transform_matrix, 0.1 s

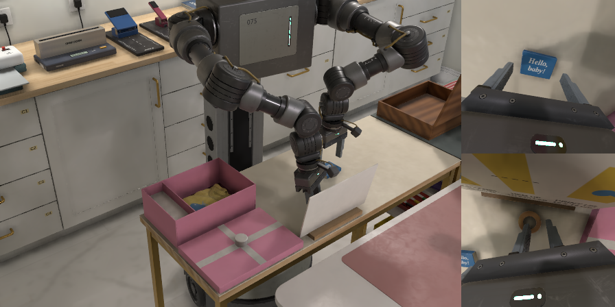R 554 -76 51, 18 11 -98, 52 -85 0, 31. L 371 102 51, 0 0 -100, 25 -97 0, 96. Base. Camera 1608 -872 1053, -76 38 -54, 45 89 -1
right matrix: 0.835 0.522 0.175 0.554 0.510 -0.853 0.111 -0.076 0.208 -0.003 -0.978 0.051; gripper: 0.031
left matrix: 0.967 0.255 -0.002 0.371 0.255 -0.967 0.002 0.102 -0.001 -0.002 -1.000 0.051; gripper: 0.096
base: 0.000 0.000 0.000

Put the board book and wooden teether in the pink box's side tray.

right matrix: 0.834 0.523 0.177 0.555 0.510 -0.853 0.112 -0.076 0.210 -0.003 -0.978 0.040
left matrix: 0.967 0.255 -0.001 0.371 0.255 -0.967 0.001 0.102 0.000 -0.001 -1.000 0.042
